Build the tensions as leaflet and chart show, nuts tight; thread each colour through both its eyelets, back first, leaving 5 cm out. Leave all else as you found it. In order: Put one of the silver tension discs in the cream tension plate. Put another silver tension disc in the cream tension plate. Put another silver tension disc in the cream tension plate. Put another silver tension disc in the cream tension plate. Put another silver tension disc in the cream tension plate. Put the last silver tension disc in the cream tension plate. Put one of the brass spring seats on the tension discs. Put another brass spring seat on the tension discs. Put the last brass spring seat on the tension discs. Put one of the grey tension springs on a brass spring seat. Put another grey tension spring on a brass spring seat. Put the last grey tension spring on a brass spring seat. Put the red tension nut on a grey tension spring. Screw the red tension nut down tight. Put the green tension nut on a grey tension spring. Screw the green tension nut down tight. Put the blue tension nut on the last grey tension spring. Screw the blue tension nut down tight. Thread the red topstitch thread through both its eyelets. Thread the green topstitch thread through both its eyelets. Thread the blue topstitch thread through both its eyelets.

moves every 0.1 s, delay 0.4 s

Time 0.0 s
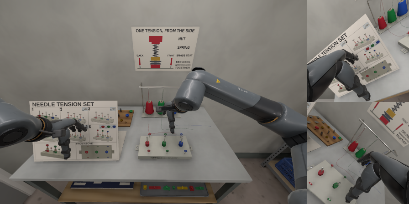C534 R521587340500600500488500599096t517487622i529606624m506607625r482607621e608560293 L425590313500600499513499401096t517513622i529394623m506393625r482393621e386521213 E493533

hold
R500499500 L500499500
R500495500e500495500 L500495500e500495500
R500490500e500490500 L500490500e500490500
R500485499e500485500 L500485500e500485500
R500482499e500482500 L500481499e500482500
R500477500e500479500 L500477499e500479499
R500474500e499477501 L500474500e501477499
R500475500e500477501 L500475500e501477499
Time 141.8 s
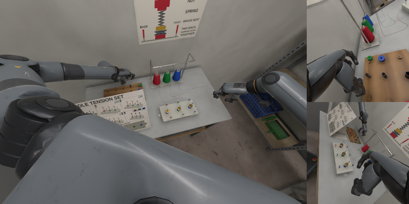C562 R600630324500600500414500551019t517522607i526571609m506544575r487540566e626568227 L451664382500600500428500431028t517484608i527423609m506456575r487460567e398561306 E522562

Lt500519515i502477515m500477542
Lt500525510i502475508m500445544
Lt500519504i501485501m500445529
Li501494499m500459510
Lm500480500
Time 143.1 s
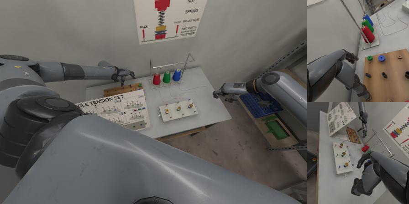C562 R600630324500600500414500551019t517522607i526571609m506544575r487540566e626568227 L451664382500600500428500431096t517513622i529394623m506393625r487460567e398561306 E522562

Rt500476503
Ri501508499
hold
hold
Rt500499500
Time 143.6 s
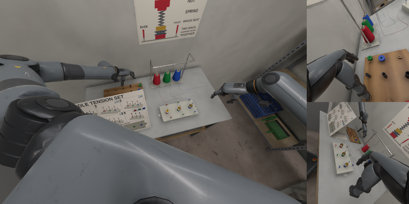C562 R600630324500600500414500551059t516497624i529601625m506544575r487540566e626568227 L451664382500600500428500431096t517513622i529394623m506393625r487460567e398561306 E522562

hold
hold
hold
Rt501502501i500498501 Lt500495502i500502501m500503500
Rt500508501i499492501 Lt500489502i499508501m500508500
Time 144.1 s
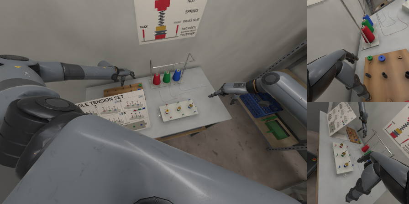C562 R600630324500600500414500551071t517487622i529605624m506544575r487540566e626568227 L451664382500600500428500431096t517513622i529394623m506393625r487460567e398561306 E522562

Rt500511501i499489501 Lt500486501i499511501m500512500
Rt500510501i499489500 Lt500488500i499511500m500512500
Rt500511500i499489500 Lt500490500i499511500m500512500
Rt500514500i499488500 Lt500489500i499512500m500512500
Rt500513500i499488500 Lt500486500i499512500m500512500
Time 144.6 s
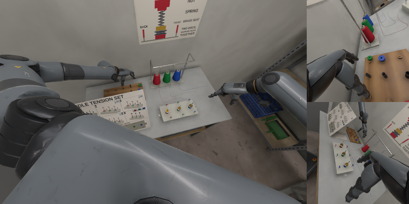C562 R600630324500600500414500551063t517492623i528600625m506544575r487540566e626568227 L451664382500600500428500431090t517505624i528400625m506398625r487460567e398561306 E522562

Rt500513500i499488500 Lt500487500i499512500m500512500
Rt500512500i499489500 Lt500490500i499512500m500512500
Rt500502500i500497500 Lt500491500i499512500m500512500
Rt500497500i500499500 Lt500491500i499512500m500512500
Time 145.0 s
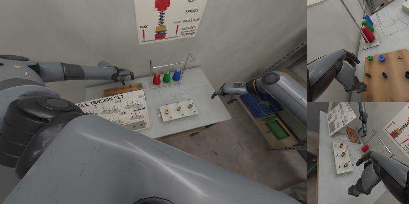C562 R600630324500600500414500551041t517507623i527585625m506544575r487540566e626568227 L451664382500600500428500431061t517491624i527414625m506413625r487460567e398561306 E522562

Rt500501500i500498500 Lt500492500i499505500m500505500
Lt500497500i500504500m500505500
Rt500505500 Lm500501500
Rt500502500i500498500 Lt500497499i500504499m500504499r500500499
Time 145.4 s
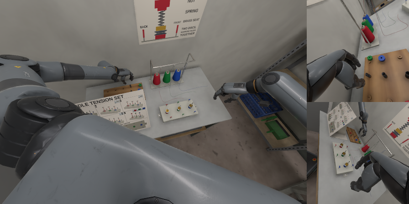C562 R600630324500600500414500551026t517517624i526575625m506544575r487540566e626568227 L451664382500600500428500431034t517478624i526429625m506428625r487460567e398561306 E522562

Rt500505499i499494499m500500499r500500499 Lt500498500i500501500m500502500r500501500
Rt500501500i500499500m500500501r500500501 Lt500497499i500502499m500502499r500500499
Rt500501500i500501500 Lt499500500i500499500m500500501r500500501
Rm500500501r500500501
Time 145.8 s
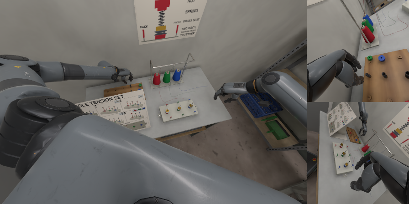C562 R600630324500600500414500551023t517519624i526572625m506544575r487540566e626568227 L451664382500600500428500431022t517473624i525435625m506434625r487460567e398561306 E522562

Lt500501500m500499500
hold
hold
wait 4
L504509497500499500500
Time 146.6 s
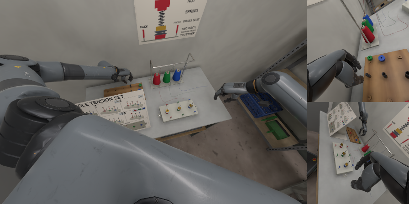C562 R600630324500600500414500551021t517520623i526572625m506544575r487540567e626568227 L451664382500600500428500431020t517472623i525435624m506435624r487460567e398561306 E522562

L506517494
L505521494
L503520497
L502517498
L500512499
L500506500
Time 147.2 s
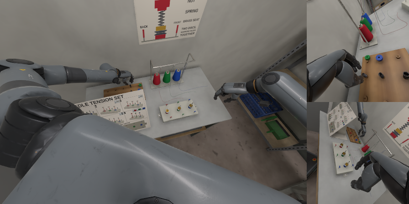C562 R600630324500600500414500551021t517520623i526572625m506544575r487540567e626568227 L452670381500600500428500430020t517472623i525435624m506435624r487460567e399566306 E522562

L500502500
hold
Lt500498500i500501500m500502500
Lt500496500i500503500m500504500
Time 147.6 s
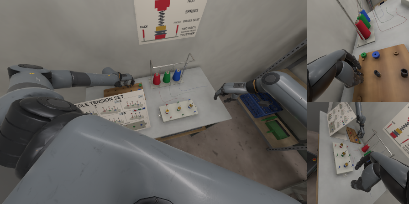C562 R600630324500600500414500551021t517520623i526572625m506544575r487540567e626568227 L453676380500600500428500430020t517472623i525435624m506435624r487460567e401570306 E522562

Li500504500
Lt500496500i500504500m500504500
Lt500497500i500504500m500504500
Lt500497500i500504500m500504500
Lt500497500i500504500m500504500
